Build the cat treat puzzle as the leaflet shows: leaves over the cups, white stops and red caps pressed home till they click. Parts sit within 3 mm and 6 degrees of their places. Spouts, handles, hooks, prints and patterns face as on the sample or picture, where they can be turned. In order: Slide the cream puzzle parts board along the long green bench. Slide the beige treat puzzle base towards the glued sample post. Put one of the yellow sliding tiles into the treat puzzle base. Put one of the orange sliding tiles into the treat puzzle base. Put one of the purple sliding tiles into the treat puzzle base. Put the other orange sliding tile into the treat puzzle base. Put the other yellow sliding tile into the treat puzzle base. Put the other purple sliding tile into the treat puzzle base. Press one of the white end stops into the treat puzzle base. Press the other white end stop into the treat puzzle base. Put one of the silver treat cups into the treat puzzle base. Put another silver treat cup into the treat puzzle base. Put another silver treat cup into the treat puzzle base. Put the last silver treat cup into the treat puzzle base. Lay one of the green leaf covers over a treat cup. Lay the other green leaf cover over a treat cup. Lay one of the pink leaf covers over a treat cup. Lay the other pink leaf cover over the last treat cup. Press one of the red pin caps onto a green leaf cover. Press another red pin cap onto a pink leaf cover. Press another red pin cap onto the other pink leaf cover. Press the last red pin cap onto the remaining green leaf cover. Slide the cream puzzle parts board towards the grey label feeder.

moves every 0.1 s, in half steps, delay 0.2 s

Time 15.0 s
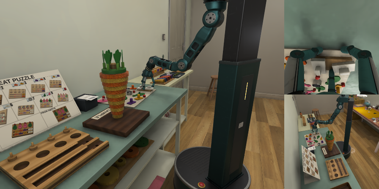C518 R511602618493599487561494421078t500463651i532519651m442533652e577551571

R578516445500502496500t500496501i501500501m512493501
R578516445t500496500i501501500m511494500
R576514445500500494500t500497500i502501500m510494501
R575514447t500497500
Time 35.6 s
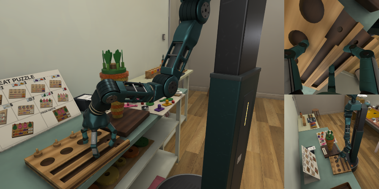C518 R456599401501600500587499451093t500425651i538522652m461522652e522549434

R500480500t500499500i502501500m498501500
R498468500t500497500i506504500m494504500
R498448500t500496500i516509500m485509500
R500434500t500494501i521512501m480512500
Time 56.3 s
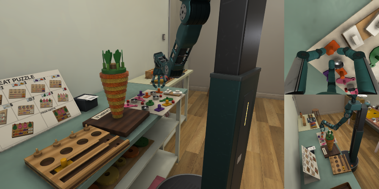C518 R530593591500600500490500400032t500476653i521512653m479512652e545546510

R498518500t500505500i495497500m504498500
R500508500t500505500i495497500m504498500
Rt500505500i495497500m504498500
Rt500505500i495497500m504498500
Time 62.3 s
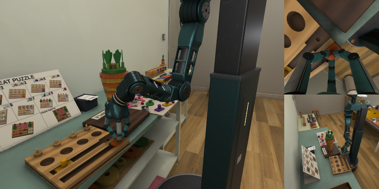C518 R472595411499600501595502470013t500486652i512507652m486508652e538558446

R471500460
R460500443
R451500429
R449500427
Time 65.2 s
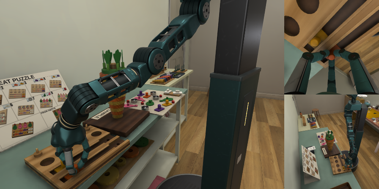C518 R444595370500600500595500470017t500484652i514508652m485509652e505520409

R500474502t500496500i504502500m496502500
R507456510500502500500t500491500i509505500m492504500
R516442523500504500500m494503500
R531446546500506500500
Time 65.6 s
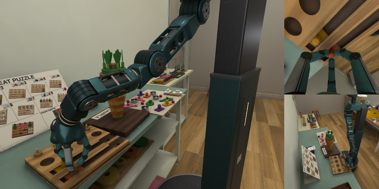C518 R444590370500600500595500470026t500479652i517510652m481511652e507524411

R547466569500508498500
R558486586500512498500
R564496594500514500500
R569500596502514500500
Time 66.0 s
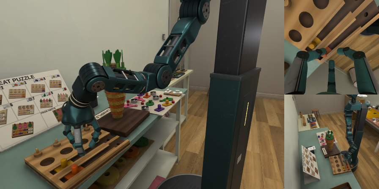C518 R452582383500600499593500464036t500474652i523513653m477513652e515539422

R570502593502514498500
R570502591502514498500
R570502593502514498500
R570500593502514498500
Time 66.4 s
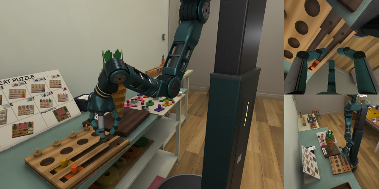C518 R467582402500600499589500455036t500474652i523513653m477513652e527552435

R568500594502516498500
R564500594500516500500
R556500592500516504500
R550500595500518504500
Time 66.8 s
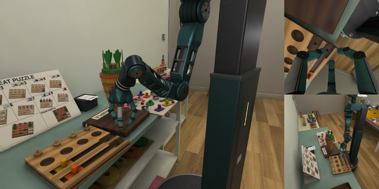C518 R481582421500600499584500446036t500474652i523513653m477513652e540559448

R547498597502520504500
R543498601502524502500
R539500606502530502500
R535500610502538500500
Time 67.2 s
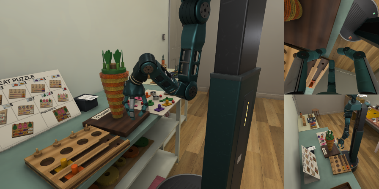C518 R491582442496600499575502434036t500474652i523513653m477513652e553561459

R532500614502544500500
R526500615500548500500
R520502617502554498500
R514502617502556498500
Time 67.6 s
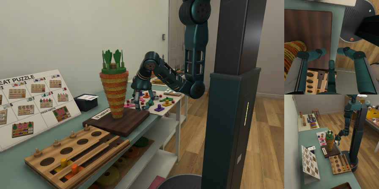C518 R498582465496600500553502415036t500474652i523513653m477513652e562561463

R508502618502556498500
R502500620502556500500
R498500620504556500500
R494500621504554500500
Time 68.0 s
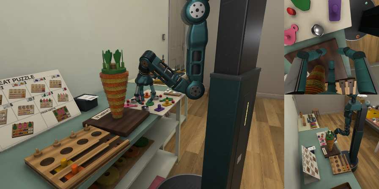C518 R500582489497600501515501401036t500474652i523513653m477513652e558562462

R492500621502552500500
R490500621502550500500
R488498621504550500500
R486498619504548500500
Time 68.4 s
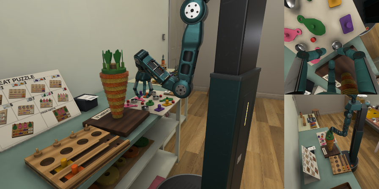C518 R499582514498600502478502403036t500474652i523513653m477513652e545561468

R486498619502548502500
R488500619502548502500
R488500617502548502500
R488498615500548500500
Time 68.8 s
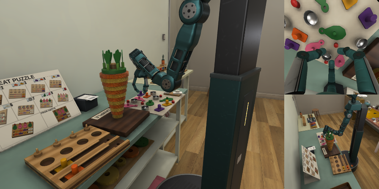C518 R497582538498600503446502416036t500474652i523513653m477513652e533555483

R490498613500550500500
R491500607498552500500
R495504599496554500500
R498512586494550498500
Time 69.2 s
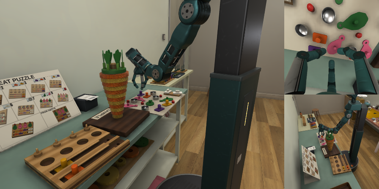C518 R495582561499600502420501440036t500474652i523513653m477513652e523544501

R499530570496540498500
R498540552500528500500
R500540526502514500500
R501532508502506500500
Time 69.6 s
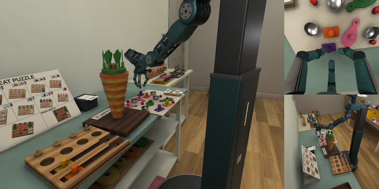C518 R494587577500600499406500466036t500474652i523513653m477513652e516527518

R500518500
hold
hold
hold
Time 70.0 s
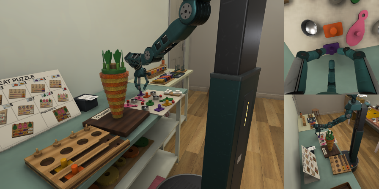C518 R494591578500600500405500469036t500474652i523513653m477513652e516524519

hold
hold
R498500498
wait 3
R500510502t500503500i496498500m503498500
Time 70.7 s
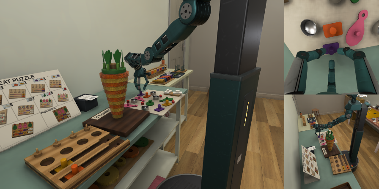C518 R494591578500600500405500469036t500474652i523513653m477513652e516524519

R500522504t500504500m504498500
R500528504t500504500i495497500m504498500
R500526502t500504500i495497500m504498500
R498518500t500504500i495497500m504498500
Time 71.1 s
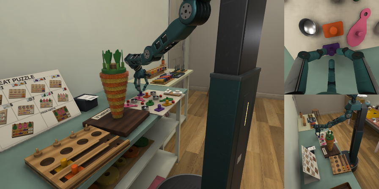C518 R494595578500600500405500469029t500477652i520511653m480512652e515522521

R500510498t500504500i495497500m504498500
Rt500504500i495497500m504498500
Rt500504500i495497500m504497500
Rt500499500i499500499m504497500
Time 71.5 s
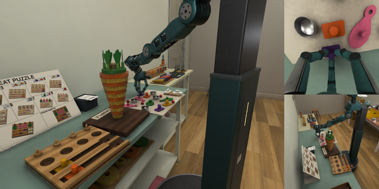C518 R494598578500600500405500469018t500482652i514508653m484509653e514520522

R500498500t500502499i495497497m504498498
R500488500t500509495i487492492m511493493
R500472500t500514494i483490491m515491491
R499450492500494500500m514492492
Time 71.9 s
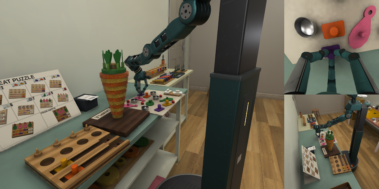C518 R494597578500600500405500469015t500483652i513507652m487508652e514521521

R501432482500488500500t500512495i485491491
R501440462500478500500t500513494i483490490m515491491
R502458438498466500500t500515492i481489488m517490489
R504478416498454500500t500517491i479487486m520488487
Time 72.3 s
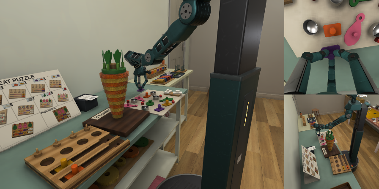C518 R494585575500600501408500461014t500483652i512507652m487508652e517531515

R507490397500444500500i479487486m519488487
R510498387500442498500i479487486
R510502381500444498500i479487486
R508502383498446500500
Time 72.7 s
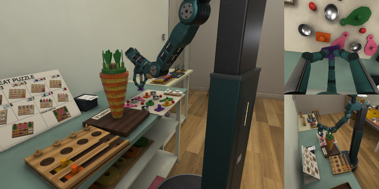C518 R496582555500600500428500431013t500484652i512507652m487507652e525547497

R508502383498450500500
R510500385498452500500
R510500385500454500500
R508500385498454500500
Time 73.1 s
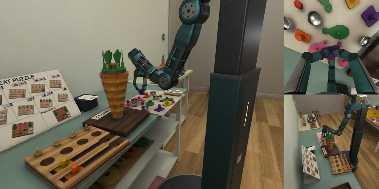C518 R497582531500600500457500410013t500484652i512507652m487507652e535557479

R508500385498456500500i480487486m519488488
R508500385498454500500i480487486m519488488
R506500383498454500500i480487486m519488488
R504502383498452500500i480487486m519488488
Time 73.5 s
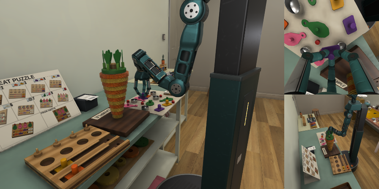C518 R499582507500600501489501401013t500484652i512507652m487507652e548561466

R502502384498450500500i480487486m519488488
R500500384498446500500i480487486m519488488
R496500384498444500500i480487486m519488488
R492502382498440500500i480486486m518488488
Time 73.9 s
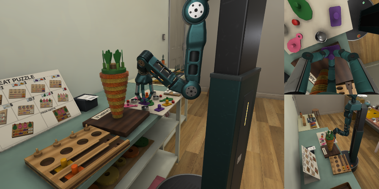C518 R500582483500600501525501403013t500484652i512507652m487507652e559562462

R488502383496440500500i480486486m518488488
R484500383496438498500i480486486m518488488
R478500383498438498500i480486486m518488488
R470502386498438500500i480486486m518488488
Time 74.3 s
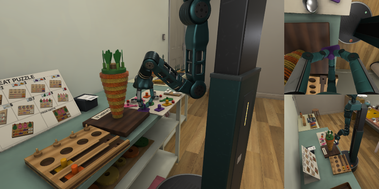C518 R499582459500600501563501423013t500484652i512507652m487507652e561561463

R460502386496438500500i480486486m518488488
R453500391496438500500i481486487m518488488
R445500393498436500500i481486487m518488488
R435500400498434500500i481486487m518488488
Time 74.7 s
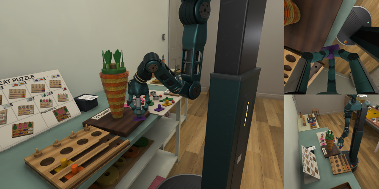C518 R492582436500600501591500457013t500484652i512507652m487507652e553561459

R428500407498432500500i481486487m518488488
R428504419496432500500i481486487m518488488
R438516436496442500500i481486487m518487488
R453526457496458500500i481486487m518487488
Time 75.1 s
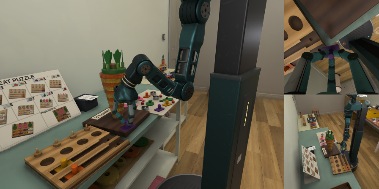C518 R479583417501600501600499504013t500484652i512507652m487507652e541559450

R472532478498478502500i482486487m518487488
R487526491498492502500i482486487m518487488
R496514496t500515492i484487489m516488490
Rt500512494i488489492m512491493
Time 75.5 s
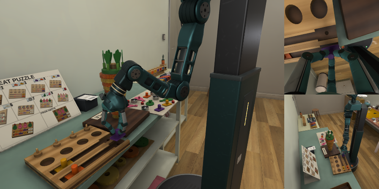C518 R472588411500600501597500524013t500484652i512507652m487507652e539559449

Rt500513494i488489492m512490493
Ri488489492m512490493
R502500502500502500500i488489492m512490493
R506502502500508500500i488489492m512490492
R506506502502510502500i488489492m512490492
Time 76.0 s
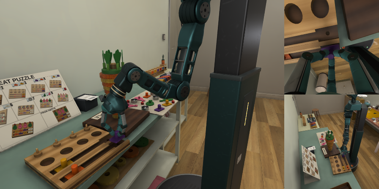C518 R472589411500600500597500524014t500483652i512507652m487508652e539559449

R504510500507506510500i488489492m512490492
R502512500511502513500i488489492m511490492
R504516498511500515500i488489492m511490493
R506516496509500511500i488489492m511490493
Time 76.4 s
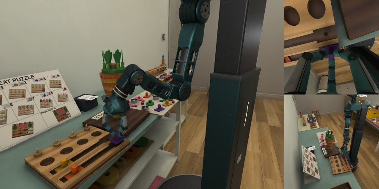C518 R473590411495600504598504519014t500483652i512507652m487508652e541559450

R510512493i489489492m511490493
R506506496498500500500i489489492m511490493
R500508500493500492500t500514493i489489492m511490493
R496510504489500487500t500515492i486487490m513488491
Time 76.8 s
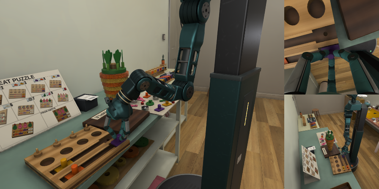C518 R474593411490599508598509520014t500483652i512507652m487508652e544560450

R492510503489500485500t500514493i488488492m512489493
R490508499491500487500i489489492m511490493
R487504489i489489492m511490493
R482502475i488488492m512489493
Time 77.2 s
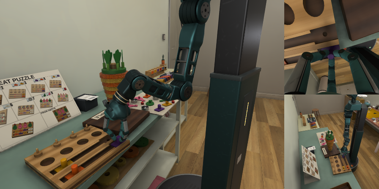C518 R473595411499600501598501519014t500483652i512507652m487508652e541559450

R471502460t500516492i486486490m514487491
R460502447t500515492i487487491m513488491
R454502437t500514493i489489493m511490493
R453502433t500515492i487487491m513488491
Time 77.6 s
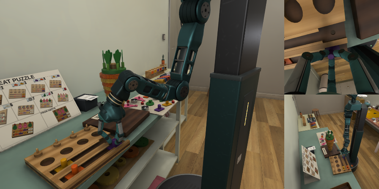C518 R467595403500600500598500519014t500484652i512507652m487508652e535557445

R453502431t500517491i485486489m515487490
R456502435t500518490i483485488m517486488
R458502441i483485488m517486488
R467502452i483485488m517486489
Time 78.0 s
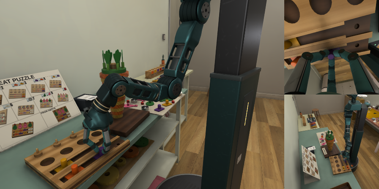C518 R458595389500600501598499519013t500484652i512507652m487508652e524550434

R478502467i483485488m516486489
R487502483498500500500t500516492i485486490m514487491
Rt500514493i487487492m512488492
Rt500516492i485486490m514487491
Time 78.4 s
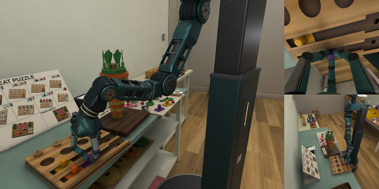C518 R453595382500600500598500519013t500484652i512507652m487508652e519545428

Rt500518490i483484488m517486489
R500504500i483484488m517485489
Ri483485488m516485489
Ri484485488m516486489
Rt500514493i487489491m513489492
Rt500505498i496496498m504496498
Rt500499500i501500500m499500500
Rt500499500
R500500502t500498500i501501500m499501500
R500492502t500498500i502501500m498501500
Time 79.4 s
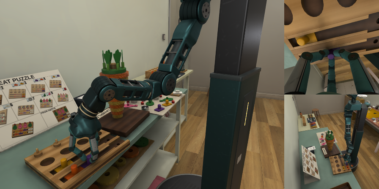C518 R452595381500600500598500519017t500482652i513508652m486508652e519545428

R500484502t500494500i506504500m495503500
R500480502t500492500i509505500m492504500
R500480502t500494500
hold
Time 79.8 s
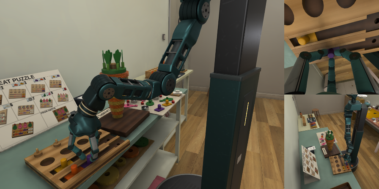C518 R452592382500600500598500519028t500476652i518511652m481511652e519545428

hold
R500500500
hold
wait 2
R502500500
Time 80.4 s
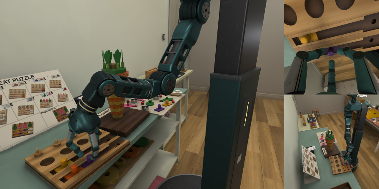C518 R452591382500600500598500519036t500473652i523513653m477513652e518545428

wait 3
R500496500
R500482500e500484500
R500464500e500466500
R500450500e500454500
R500448500e500454500
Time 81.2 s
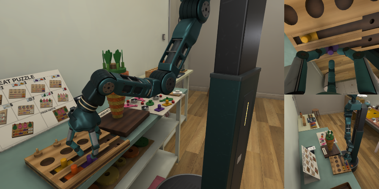C518 R452587382500600500598500519036t500473652i523513653m477513652e519542428

R500450500e500456500
R500456500e500458500
R500462500e502458500
R500476500e502462502
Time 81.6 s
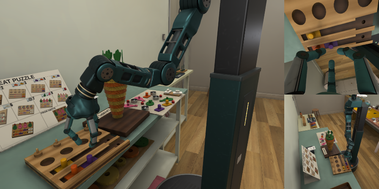C518 R453577382500600500598500519036t500473652i523513653m477513652e518532428

hold
hold
hold
hold
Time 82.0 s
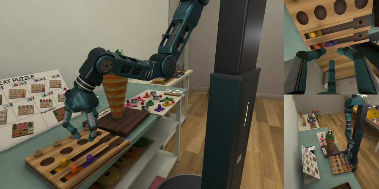C518 R453574382500600500598500519036t500473652i523513653m477513652e519527428

hold
R507498510500504500500
R516500523500512500500
R529502544500522500500
R540502561500532500500
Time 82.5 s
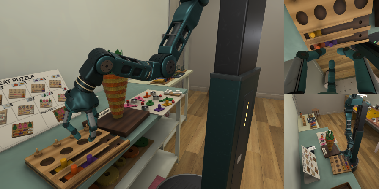C518 R453574383500600500598500517036t500473652i523513653m477513652e520529429

R554504581500540500500
R562504592500546500500
R567504596502548500500
R566504594502548498500
